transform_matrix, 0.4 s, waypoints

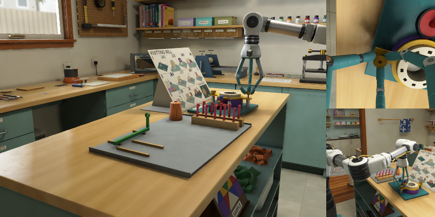R 445 -539 85, 1 -1 -100, 89 -45 1, 18, tips 0 -16 198, 13 8 199, -14 8 199. Camera 278 780 311, 39 -89 -23, -92 -39 -1
matrix: 0.450 0.893 0.009 0.445 0.893 -0.450 -0.015 -0.539 -0.009 0.015 -1.000 0.085; gripper: 0.018; thumb: 0.000 -0.016 0.198; index: 0.013 0.008 0.199; middle: -0.014 0.008 0.199

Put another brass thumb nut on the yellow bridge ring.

matrix: 0.450 0.893 0.009 0.444 0.893 -0.450 -0.015 -0.539 -0.010 0.015 -1.000 0.077; gripper: 0.003; thumb: -0.001 -0.002 0.194; index: -0.006 -0.001 0.192; middle: 0.008 -0.005 0.189
